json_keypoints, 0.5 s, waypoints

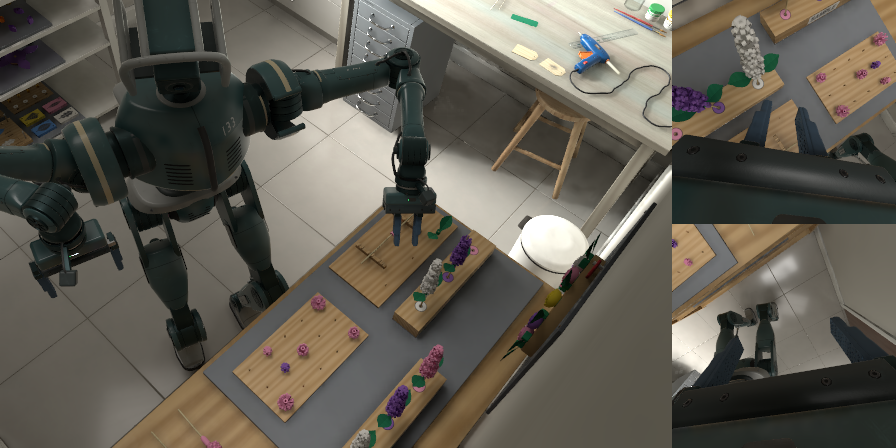R 313 -314 385, 0 0 -100, 0 -100 0, 110. L 455 331 237, 47 -24 -85, -46 -89 0, 31. Base. Camera 980 -279 1369, -46 35 -82, 51 85 8
{"right": {"points": [312.7, -313.8, 505.3, 312.8, -248.8, 385.2, 312.7, -378.8, 385.3]}, "left": {"points": [398.4, 360.2, 338.6, 443.5, 308.3, 237.0, 467.1, 353.3, 237.2]}, "base": [0.0, 0.0, 0.000]}

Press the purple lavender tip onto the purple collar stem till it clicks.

{"right": {"points": [312.8, -313.9, 505.2, 312.9, -248.9, 385.2, 312.8, -378.9, 385.2]}, "left": {"points": [433.4, 180.6, 259.5, 478.3, 128.4, 158.0, 502.0, 173.4, 158.1]}, "base": [-0.2, 0.0, 0.000]}
